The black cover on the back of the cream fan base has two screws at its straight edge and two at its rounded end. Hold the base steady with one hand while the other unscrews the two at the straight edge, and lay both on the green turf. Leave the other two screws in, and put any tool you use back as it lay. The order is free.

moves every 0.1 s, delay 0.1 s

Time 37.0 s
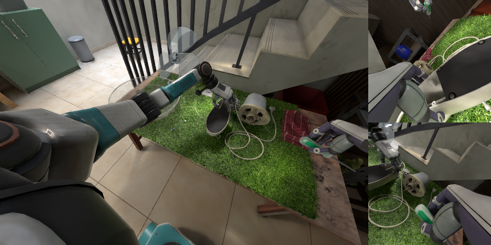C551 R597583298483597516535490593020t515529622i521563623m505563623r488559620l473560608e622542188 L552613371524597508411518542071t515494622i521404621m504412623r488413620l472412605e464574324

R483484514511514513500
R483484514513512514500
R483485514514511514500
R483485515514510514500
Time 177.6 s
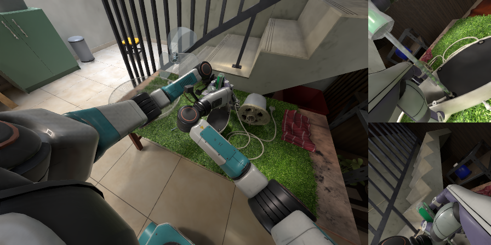C551 R536568358517500598597483483012t515533621i521561622m504559621r487560619l473559608e555588257 L552613371524597508411518542071t515494622i520404621m503411623r488413620l472412605e465575324

hold
R501503501e504498502
R501505502500499500500e509495503
R502505502499492498500e523494498
R504504501497483497500e534500486
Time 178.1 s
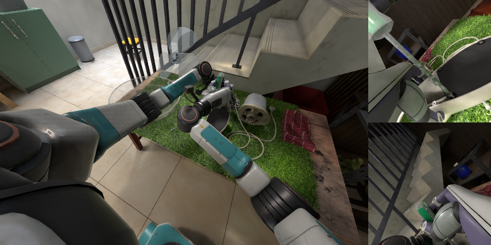C551 R535568359513500599598482487012t515533621i521561622m504559621r487560619l473559608e559587257 L552613371524597508411518542071t515494622i520404621m503411623r488413620l472412605e465575324

R506504501497475496500e545500477
R505504502497469495500e555493475
R505504502496465495500e556490472
R504504502495464494500e546493468
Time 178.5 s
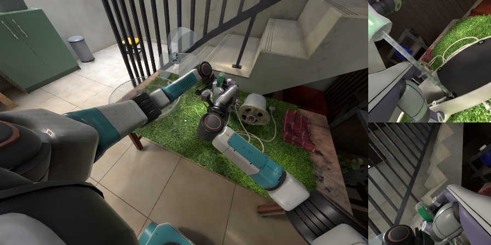C551 R536568359471504596593476529012t516532621i521560622m504558621r487559619l473559608e580584248 L552613371524597508411518542071t515494622i520404621m503412623r488413620l472412605e464575324

R503504502496464494500e536494470
R503504501497465494500e530490478
R504504501496467495500e526485487
R503504502496468495500e524477498
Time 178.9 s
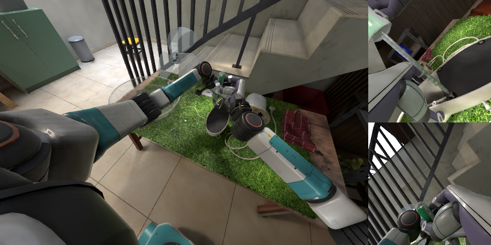C551 R535568360430512570565472570012t516532621i521560622m504558621r487559619l473559608e592580239 L552613371524597508411518542071t515494622i520404621m503412623r488413620l472412605e465575324

R503504502497470495500
R503504502498473496500
R504504501498477496500
R503504501498481496500
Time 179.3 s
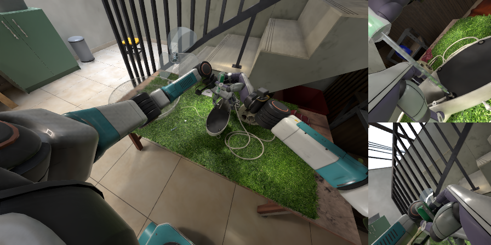C551 R535568359411517541536471589012t516532621i521560622m504558621r487559619l473559608e599570242 L552613371524597508411518542071t515494622i520404621m503412623r488413620l472412605e464575324

R502505500498488497500
hold
R501505499
hold
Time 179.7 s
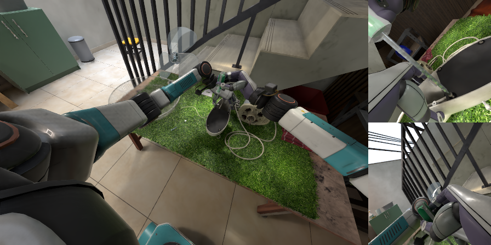C551 R535568359406520529523472593012t516532621i521560622m504558621r487559619l473559608e600563246 L552613371524597508411518542071t515494622i520404621m503412623r488413620l472412605e464575324

R501504499t497523490i500486496m500497500
R500497498t496521491i500488497m500498500r501496499
R501490496500500500500t496519492i499489497
R507488492501505501500t497519492i499491497m500499499
R514491488502511502500t499518493i499492498
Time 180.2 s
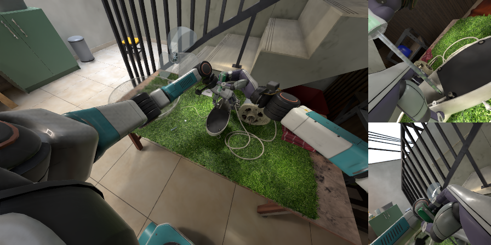C551 R537565358407520532526472592013t513531621i521559622m504558622r487560619l473559608e603561244 L552613371524597508411518542071t515494622i520404621m503412623r488413620l472412605e464575324

R520497485502517503500i500493498m500500499r501494498
R524500484502520503500t500517494
R525502483502521503500t501517494m500499500 Li501505501m500507499r499502500
R523503485502519503500i499494498
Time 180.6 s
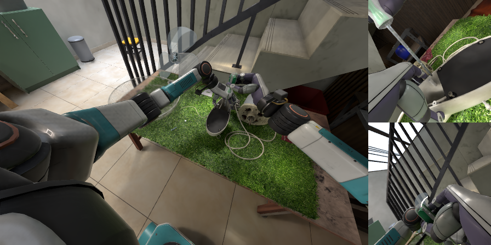C551 R546564353417516554549471583013t513531621i522559622m504559621r487560619l473559608e605568234 L552613371524597508411518542071t515494622i520404621m503412623r488413620l472412605e464575324

R515505490501514503500m500499500
R508507496501509502500t501517494
R503505499501505501500
hold
